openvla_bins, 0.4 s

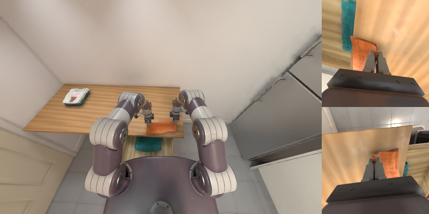R 118 124 926, 0 68 73, 5 73 -68, 7. L -100 142 912, 1 68 73, -7 -73 68, 12. Base. Head 0 52. Camera 1655, 0 -61 -79

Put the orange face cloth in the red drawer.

128 125 99 133 130 131 12 127 121 102 132 130 132 18 128 128 128 128 128
